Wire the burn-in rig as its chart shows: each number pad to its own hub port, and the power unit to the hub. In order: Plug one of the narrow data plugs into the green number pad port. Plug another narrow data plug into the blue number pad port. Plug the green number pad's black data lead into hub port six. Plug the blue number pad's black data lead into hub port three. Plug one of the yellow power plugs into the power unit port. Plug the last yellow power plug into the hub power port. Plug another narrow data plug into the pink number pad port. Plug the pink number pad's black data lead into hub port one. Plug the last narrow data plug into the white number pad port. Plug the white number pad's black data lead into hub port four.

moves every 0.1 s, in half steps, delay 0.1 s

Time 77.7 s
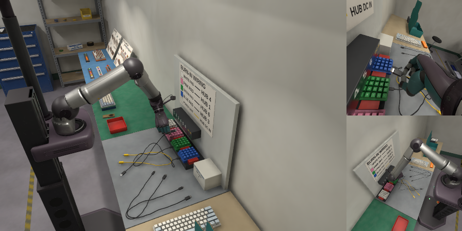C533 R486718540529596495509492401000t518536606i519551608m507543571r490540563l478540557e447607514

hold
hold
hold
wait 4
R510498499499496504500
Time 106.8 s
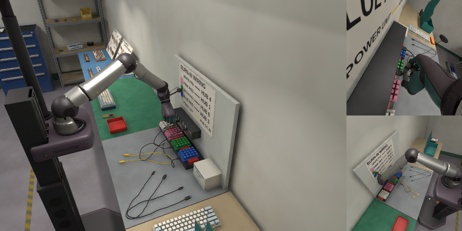C533 R491719567513599507521504402000t514541607i519553609m507545563r490543555l478542551e435609537

hold
Rt505513491i502488490m500500503r500499502l500499501
R502496498t504500498i500501496m500499506r500499504l501498505
Rt503489501i498511499m500501508r500498508l501498508
Rt503486502i498512500m500499508r500499505
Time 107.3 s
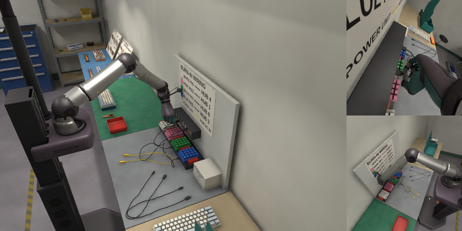C533 R491719567513599507521504402000t514541606i520554608m507544565r490542557l478541552e435609537

Rt502487502i498511501m500500503
Rt502491501i499504500m500500502r500500502l500500502
Rt501499499m500500502
R497496496t500502498i500499500r500500502
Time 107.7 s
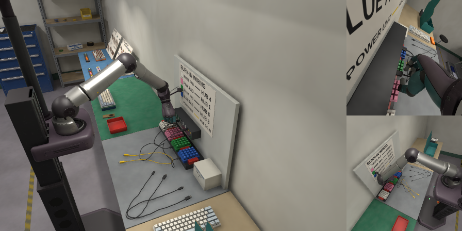C533 R491718567514599507520504402013t518527608i517566608m507544572r490541563l479540559e435609537

R496482497r500500502
R489466493
R468456484r500499501
R444456473500498500500r500499501e470436486
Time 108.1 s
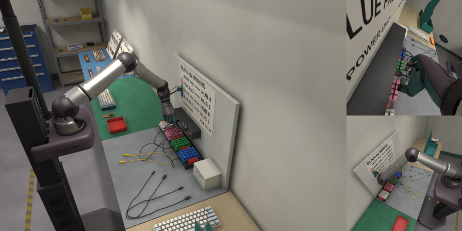C533 R491716567514599507520504402011t518528606i517565608m507544574r490541565l478539559e434607537

R421466464500484500500e457422483
R412478459500466498500
R414490457500448498500
R422500460500438498500
